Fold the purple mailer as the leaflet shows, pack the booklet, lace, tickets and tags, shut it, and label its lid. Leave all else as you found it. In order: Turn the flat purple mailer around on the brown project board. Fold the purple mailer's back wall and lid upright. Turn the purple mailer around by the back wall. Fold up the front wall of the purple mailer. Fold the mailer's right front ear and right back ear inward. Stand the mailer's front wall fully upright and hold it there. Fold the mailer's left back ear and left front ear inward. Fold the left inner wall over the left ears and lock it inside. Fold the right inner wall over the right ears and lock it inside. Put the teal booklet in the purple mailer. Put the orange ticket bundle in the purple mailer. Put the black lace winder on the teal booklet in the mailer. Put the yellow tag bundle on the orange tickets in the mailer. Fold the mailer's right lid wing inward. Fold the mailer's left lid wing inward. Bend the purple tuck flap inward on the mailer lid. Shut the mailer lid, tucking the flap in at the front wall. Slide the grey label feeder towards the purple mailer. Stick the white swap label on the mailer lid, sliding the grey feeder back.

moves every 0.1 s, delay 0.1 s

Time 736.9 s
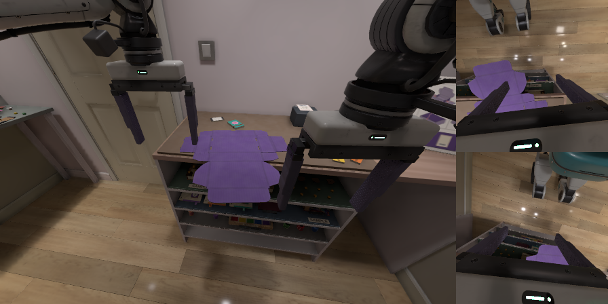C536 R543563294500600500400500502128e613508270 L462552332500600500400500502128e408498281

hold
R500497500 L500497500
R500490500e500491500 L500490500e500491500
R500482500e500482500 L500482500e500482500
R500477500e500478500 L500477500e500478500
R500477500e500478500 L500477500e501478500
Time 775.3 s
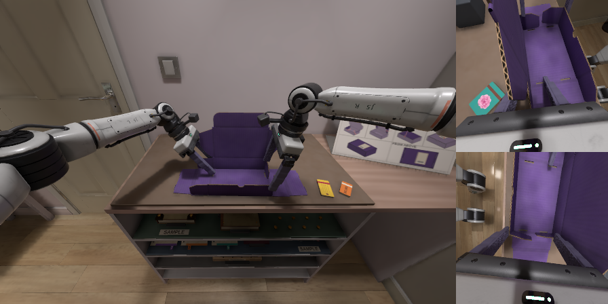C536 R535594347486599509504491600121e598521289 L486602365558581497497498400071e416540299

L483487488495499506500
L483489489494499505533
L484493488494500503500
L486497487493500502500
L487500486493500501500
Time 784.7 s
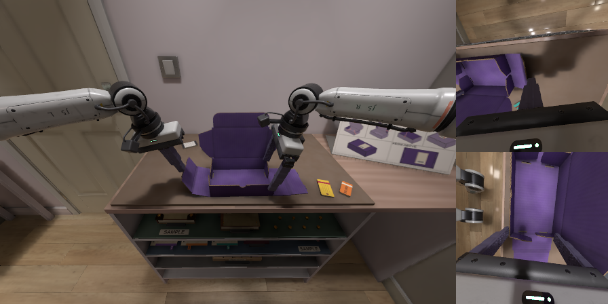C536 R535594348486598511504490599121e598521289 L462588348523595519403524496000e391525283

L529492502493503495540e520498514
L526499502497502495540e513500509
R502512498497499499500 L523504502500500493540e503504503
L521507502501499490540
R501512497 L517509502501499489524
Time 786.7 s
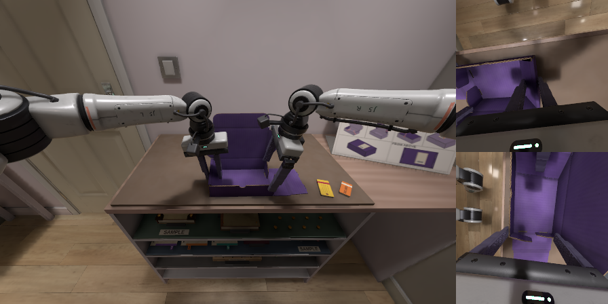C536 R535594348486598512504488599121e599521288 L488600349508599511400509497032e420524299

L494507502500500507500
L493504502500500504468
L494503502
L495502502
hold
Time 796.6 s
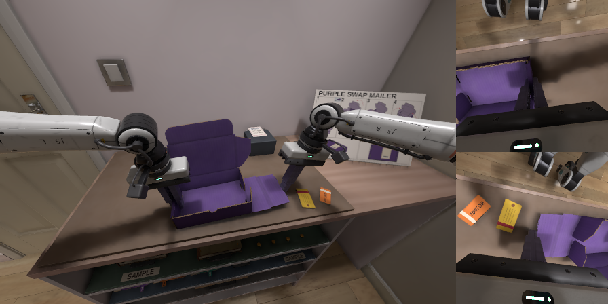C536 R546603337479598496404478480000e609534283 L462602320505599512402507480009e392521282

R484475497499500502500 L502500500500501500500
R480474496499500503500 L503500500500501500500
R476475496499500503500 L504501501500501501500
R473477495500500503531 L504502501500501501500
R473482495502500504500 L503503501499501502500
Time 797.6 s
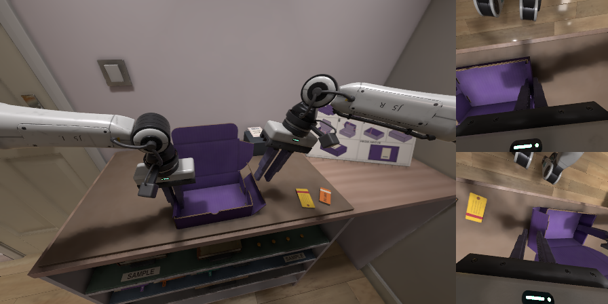C536 R525585333467594502407468481036e605527285 L463603321497599511402499480009e397520286

R485509498499500510500
R486510498498500509496
R486509498498500506500
R485507498499500503486
R485505498
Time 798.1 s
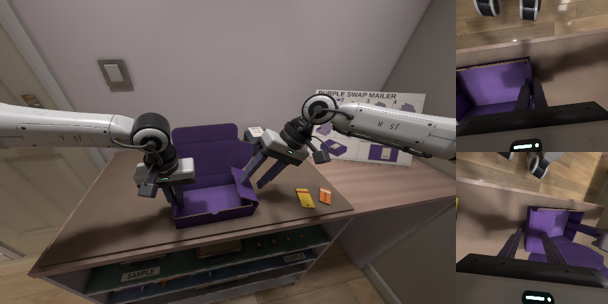C536 R516590331452588501414453483055e608534285 L463602321497599511402499480009e397520286

R487504498500500499500
R492506499501500495500
R496507500502499492496
R500510500502500489500
R500514501502500486493e480486510
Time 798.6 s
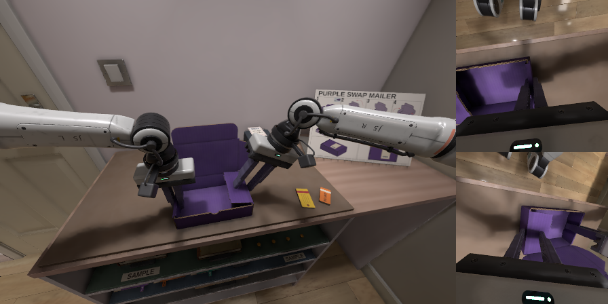C536 R511592330457590502411458482039e603533288 L463602321497599511402499480009e397520286

R501517501503500484500e476485511
R500518500503500484500e474488511
R501517500503500485500
R502516501502500486500
R503514501502500488500
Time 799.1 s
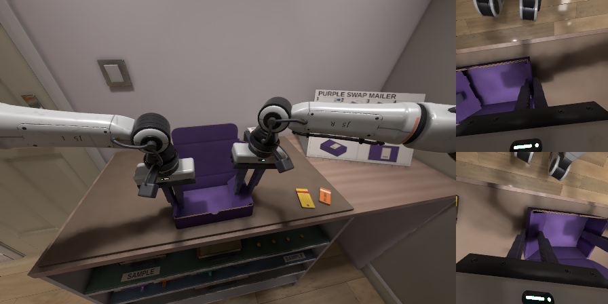C536 R511598331483598507403485480032e590525293 L463603321497599511402499480009e397520286

R504510501502500491500
R506506502501500494500
R507503502501500496468
R506501502
R505500502
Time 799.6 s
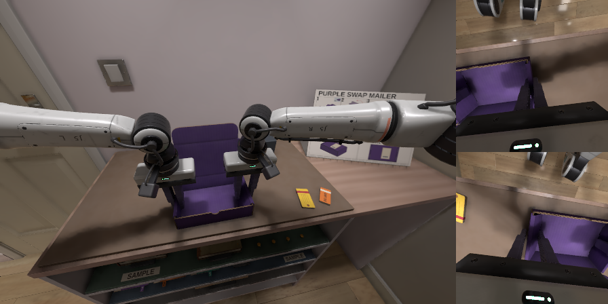C536 R513602331497599510402499480032e584524295 L463603321497599511402499480009e397520286

hold
hold
hold
hold
hold
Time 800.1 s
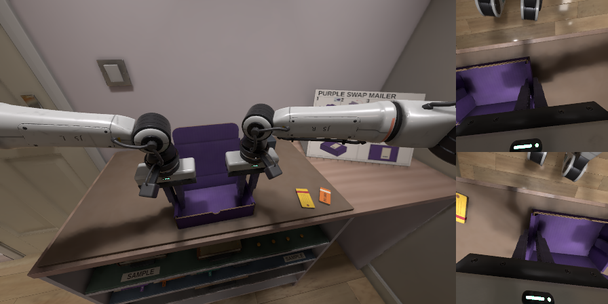C536 R514602331496599510402498480019e585524295 L463603321498599511402500480009e397520286

hold
hold
hold
hold
hold
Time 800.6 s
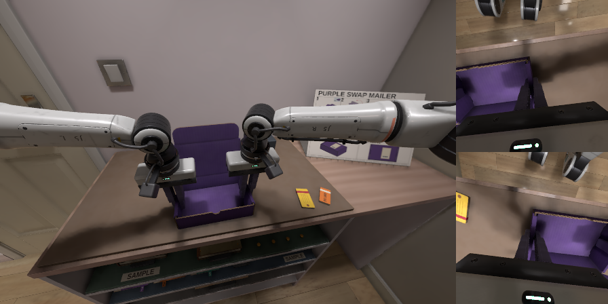C536 R514602331497599510402499480013e585524295 L463603321498599511402500480009e397520286

hold
L500501501500500500500
hold
hold
hold
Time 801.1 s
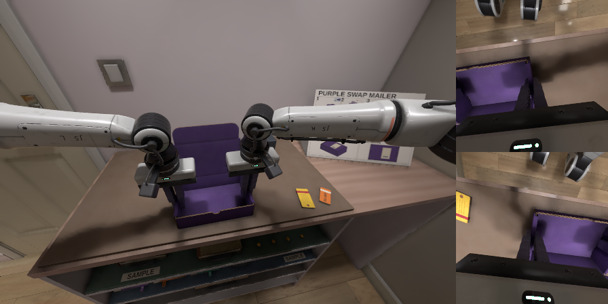C536 R515602331498599510402500480008e584524295 L463602321497599511402500480009e397520286

L500500500
hold
hold
hold
L500500500500500500521
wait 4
L500499500
R498502500 L499497500500500499510
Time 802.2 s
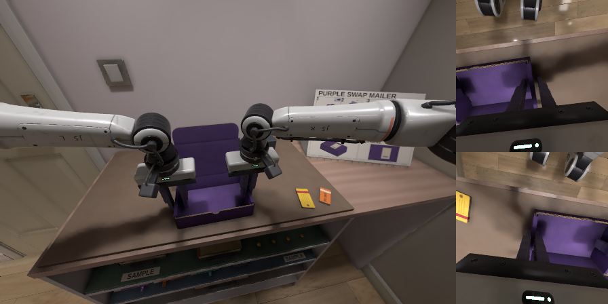C536 R514602331498599510402500480008e584524295 L463602321497599511402500480030e397520286

R498503500500500500500 L499490499501501496500
R499504500500500498500 L499480499501500492500
R499506500501500496500 L498474499501499489500
R500507500501500492500 L494471499500497488496
R501507500502501488500 L487473497498493487500
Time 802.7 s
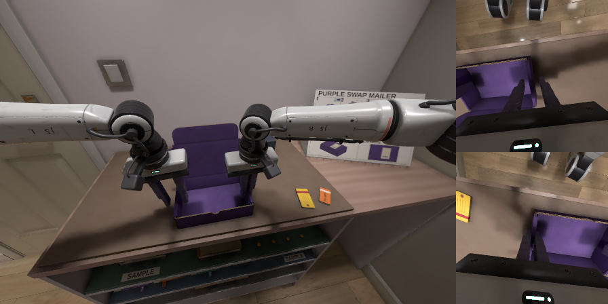C536 R514602331500599511402502479009e583523295 L463594320508599513403511479040e390520280

R501508500503501485500 L480479494495487487490
R501508500503500485500 L475485492492482487500
R501508500503500485500 L473489491491479488500
R501508500502500486500 L477492492492482491500
R500507500502500488500 L484495494493488494500
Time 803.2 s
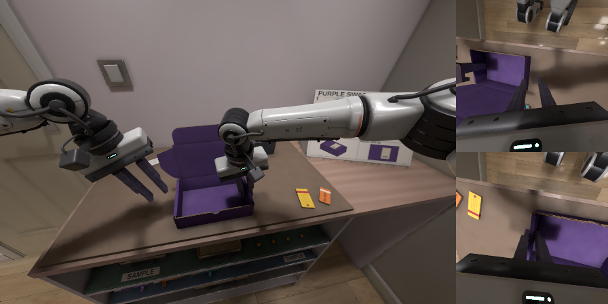C536 R515602332519597515404522480017e571521297 L452583317529595509417530453030e375525263

R499507500502500491500 L491498498496493497500
R499507500
hold
R499507499500500496500
L499501501
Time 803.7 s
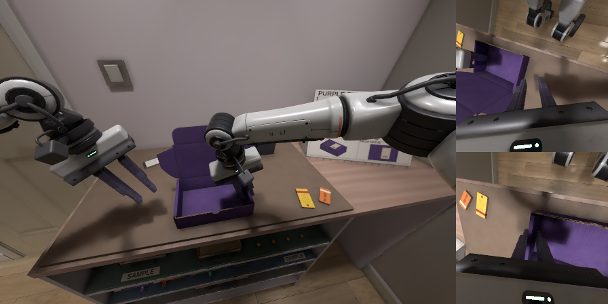C536 R516602332528595517407531481021e566520298 L447582315534594507425531442030e371527258

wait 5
L499500500
hold
hold
R498507500500500497510 L498501501499500500500
R498506500 L491502501499499501500
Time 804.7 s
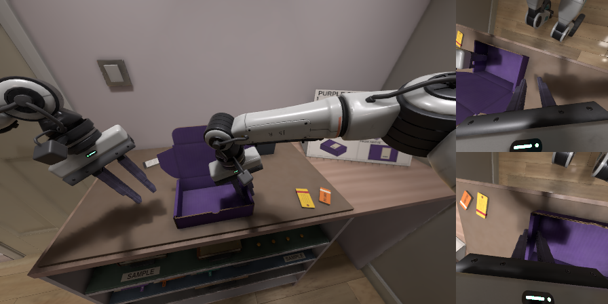C536 R516602332528594517407531481021e566520298 L447582315533594507425531442030e371527258

R498505500500500499508 L481503500499499502514
R498503500500500501500 L466505501499498504500e493503485
R500497501500500502500 L455507504498496506533e493504485
R499491501499500506500 L454508514498494508500e498502496
R498488501498500509506 L460510525497494509533e505496511
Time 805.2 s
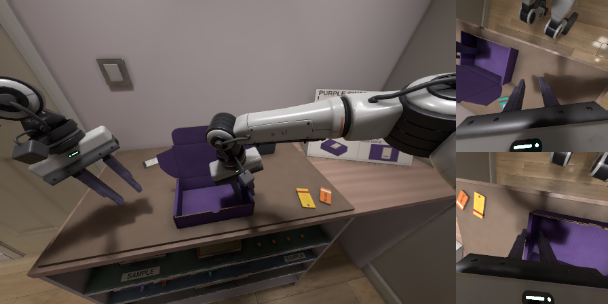C536 R515602331526595516406529481029e567520297 L433583315528596506426526438049e369529252

R499481500497500511500 L478511538497494510500e516487530
R500473500498500512500 L497511548497493510500e527486546
R503468500498501510500 L515509553498494510500e538486555
R509469500499503506505 L528508553498495508500e546488555
R523478501500507503500 L535507552499496506500e552492552
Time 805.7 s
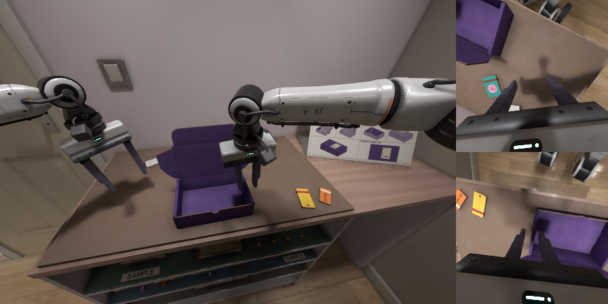C536 R515590331507599512402510481035e580517294 L425589336511599502431510429082e379524270

R537489501499511502507 L539506550500497505500
R550499501499515502500 L541505546500497505500
R557507501500517502504 L538504541500498504500
R560510501500518502500e543506476 L530503530501499503500
R561509501500518501505 L520502519501499502500
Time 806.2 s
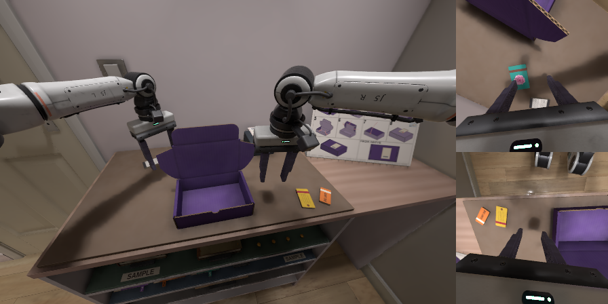C536 R537585332504599511400504503051e598517286 L444592361502600499434500424082e410523294

R560508501500518501500 L510501510
R560509501500518501500
R557509501500517501500
R551508501500515501500 L501500500
R539506501500511500500e515504483
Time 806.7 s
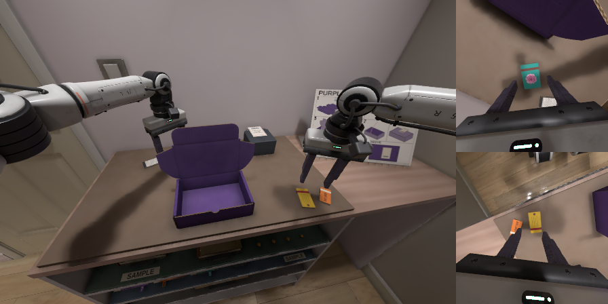C536 R569590333504599510407501536056e618522272 L449592367500600500435500424082e419525298

R525504500500507500500
R511501500500504500500
R504501500
hold
hold
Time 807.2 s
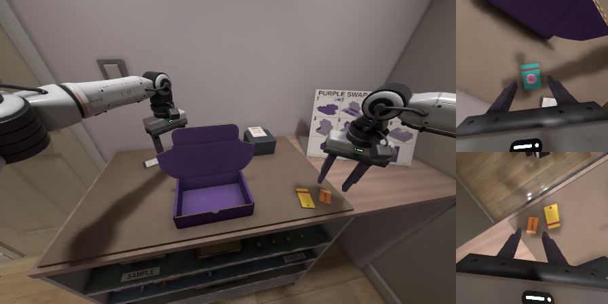C536 R582592334504600509412500547056e623524267 L449592367500600500435500424082e419525298

hold
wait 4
L500504500
L500510500
L500518500
L500523500
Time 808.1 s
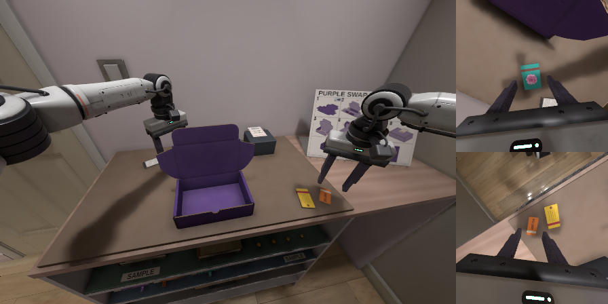C536 R582592334505599509412500547056e623524267 L449594367500600500435500424082e419526298

L500523501
L499520501
L500514500
L500508500
L500503500
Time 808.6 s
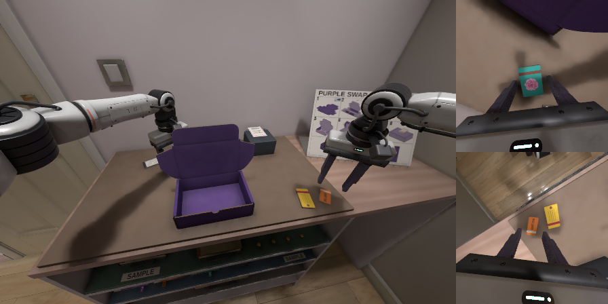C536 R582592334505599509412500547056e623524267 L449605367500600500435500424082e418531299

hold
L500500500
L500500500500500500473
hold
hold
hold
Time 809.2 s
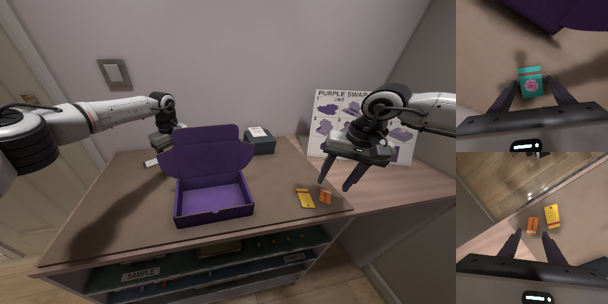C536 R582592334505599509412500547056e623524267 L449606367500600500435500424072e418531299

hold
L500500500500500500496
hold
L500500500500500500495
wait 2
L500496500
L498491498500501500500
L491487489500502500500
L483486479500504500500
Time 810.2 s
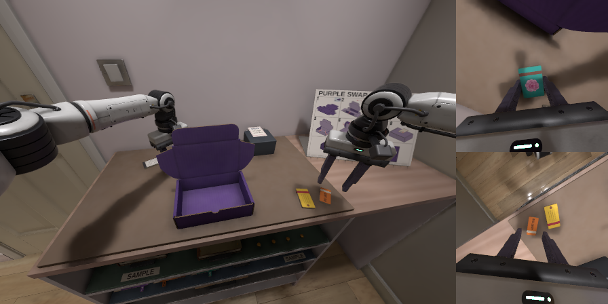C536 R582592334505600509412500547056e623524267 L449604366500600500435500424057e418530298

L473487469500506500500
L467489459499507500500e450486470
L465489452499508499500e449488464
L469489449499510499500
L479488448498513500500
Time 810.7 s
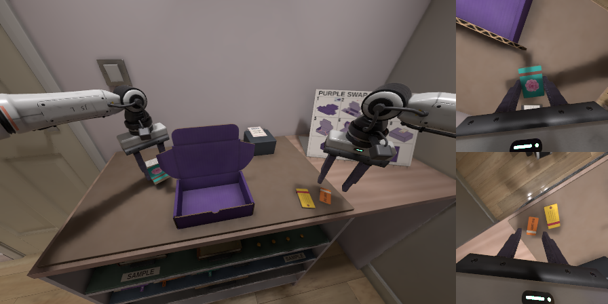C536 R582592334505600509412500547056e623524267 L434597348500600501427501432057e394523284

L491485449498515501500
L511483455499516501500
L529484464499517500500
L545487478498516500500e515486513
L555490489498513500500e528484525
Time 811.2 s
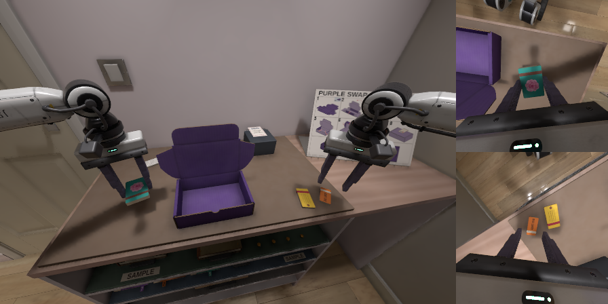C536 R582592334505600509412500547056e623524267 L435589323500600501411501455057e381521271

L561495498499511500500e537486531
L561498505500509499500
L558500508500508499500
L552501508500507499500
L539501506501505499500
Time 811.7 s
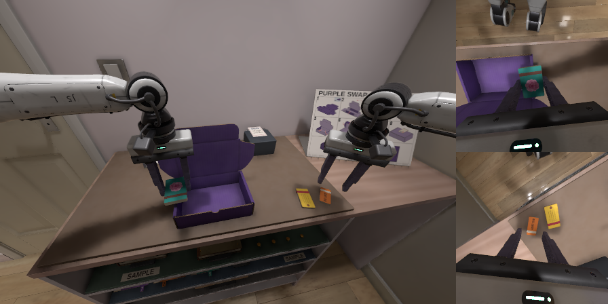C536 R582592334505599509412500547056e623524267 L466587323499600499403499474057e401515287

L524501504
L511500502501501499500
L503500501
hold
hold
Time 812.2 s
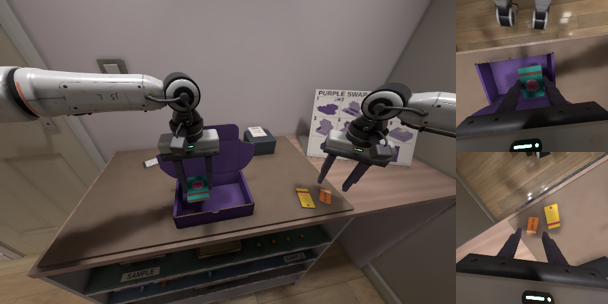C536 R582592334505599509412500547056e623524267 L478587325500600500402500479057e411515292

R500505500 L500504500
R500511500 L500510500e502501501
R500518500 L500518501
R500522500500501500500 L500524501500501500500
R500522500 L499527501
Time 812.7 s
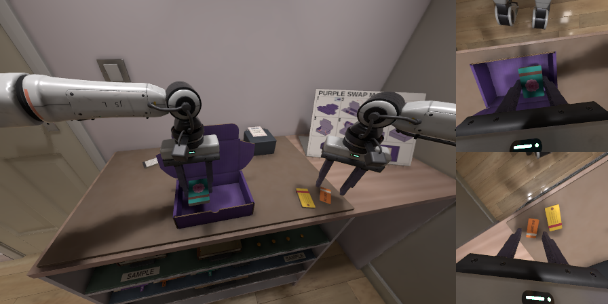C536 R582598334505600509412500547056e623525267 L478593325500600500402500479057e411516292

R500520500 L500525501
R500514500 L500520500
R500508500 L500515500
R500503500 L500509500
L500505500
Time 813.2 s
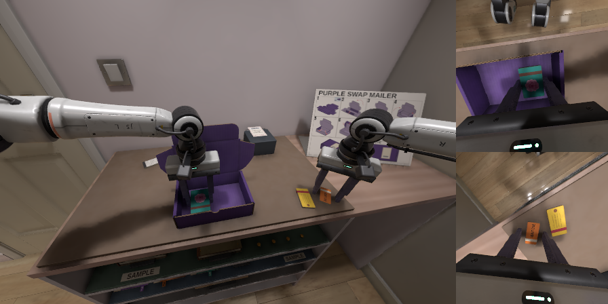C536 R582605334505600509412500548056e623529268 L478604325500600500402500480057e411522294

L500502500
hold
R500500500500500500473 L500500500500500500510
hold
hold
hold
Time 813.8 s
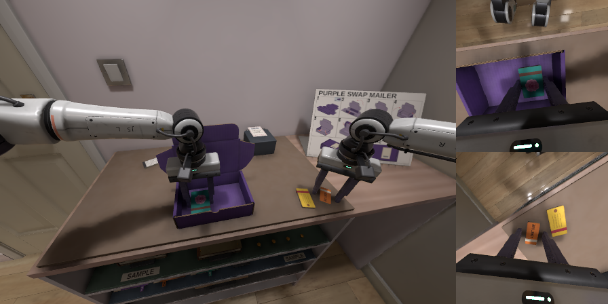C536 R582605334505600509412500548056e623529268 L478605325500600500402500480066e411523294

hold
hold
hold
hold
hold
R500500500500500500496
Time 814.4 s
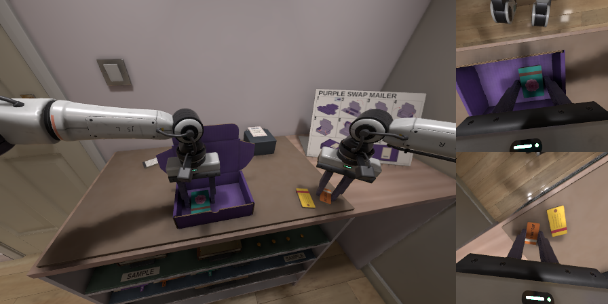C536 R582605334505600509412500548031e623529268 L478605325500600500402500480067e411523294

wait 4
R499496500 L500494500
R497491500500499500500 L500486500
R489485500500497500500 L500475501
R479482499500495500500 L499466500e500483495
R465481499500492500500 L495462499e497480492
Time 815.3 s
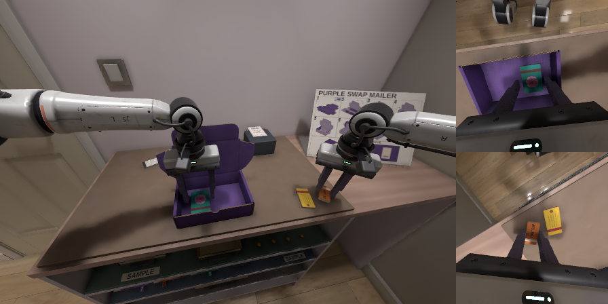C536 R578601334504600509411500545031e622528269 L478597325500600500402500480067e411520294

R453482499500489500500e480485519 L488463498500499500503
R446484499500487500500 L474474497500498500500
R444484498500486500500 L460486495500497501507
R443485498500486501500 L448496494500496501500
R444486499500486501500 L441502494501495501506
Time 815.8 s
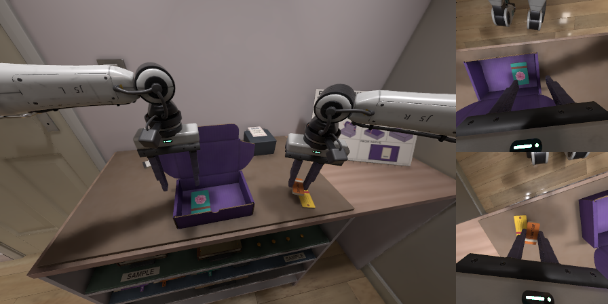C536 R552592332503599510403501524031e611521279 L465583323500600501403500476074e402514286

R443488499500486500500e464489521 L438505497501494501500e458509468
R442491498500486500500e461490520 L439505501501494501506e464510468
R443495498500486501500e459495519 L441505508501494501500e471512472
R443499498500485501500 L443507515501493501509e479512478
R445500499501486501500 L448507526502492502500
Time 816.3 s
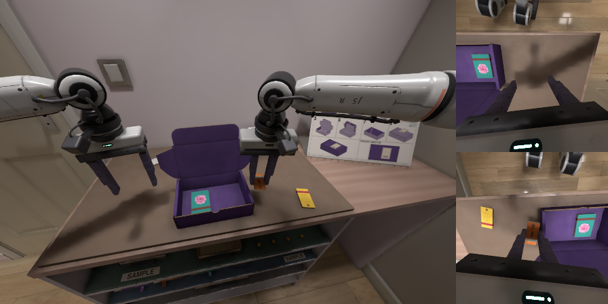C536 R520587331500600510400500497031e590516291 L432585324499600503406500465094e381520270

R450500499501488501500 L456507535502491502504
R463500500500491501500 L468508545502491502500
R477500500500494500500 L480507554503492502500
R489500500 L494506559503492502500
L505506561503493502500
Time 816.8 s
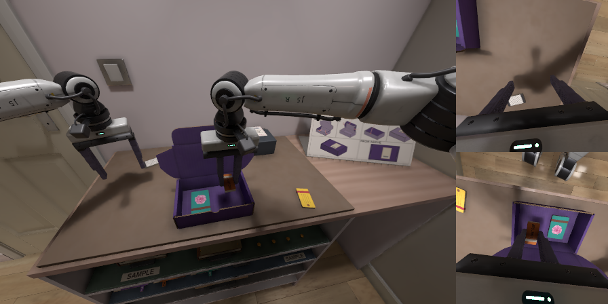C536 R500587330498600510402500480031e571517296 L413589347496600506413500451099e382523273

L512505559502494501500e549502541
L516504553502495501500
L514503540503496501500
L511503526
L506500514502499500500
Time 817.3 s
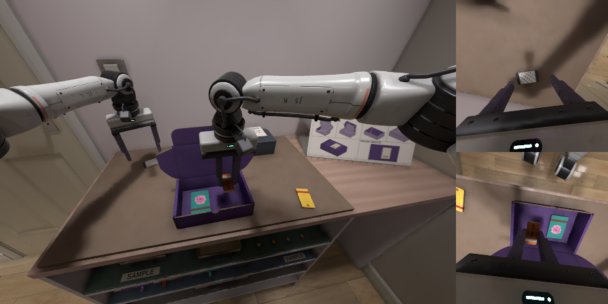C536 R499587330498599510402500480031e570517296 L417592373494600507418500442099e406526293

L504500505
hold
hold
hold
hold
R500505500 L500504500
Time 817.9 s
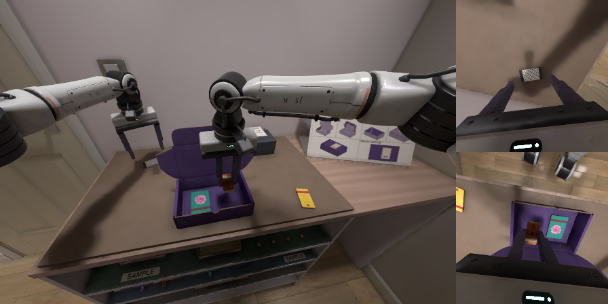C536 R499587330498599510402500480031e571517296 L419592375494599509418500442099e411527295

R500510500 L500510501
R500518499 L500518501
R500524499 L500523501500501500500
R500527499 L499523501
R499525499 L500520501
